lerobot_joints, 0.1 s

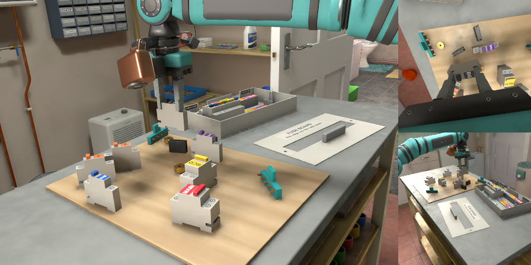R joints -20 25 62 0 93 -80, 847 292 146, -1 0 -100, -98 -17 1, 42. Base. Camera 235 829 377, 65 -67 -35, -73 -68 -6
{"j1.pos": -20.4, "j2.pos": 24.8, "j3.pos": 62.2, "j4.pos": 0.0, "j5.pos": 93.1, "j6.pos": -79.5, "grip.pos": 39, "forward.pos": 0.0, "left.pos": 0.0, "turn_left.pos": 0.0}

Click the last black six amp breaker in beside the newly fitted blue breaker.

{"j1.pos": -18.1, "j2.pos": 24.3, "j3.pos": 61.5, "j4.pos": -0.3, "j5.pos": 94.0, "j6.pos": -63.0, "grip.pos": 30, "forward.pos": 0.0, "left.pos": 0.0, "turn_left.pos": 0.0}
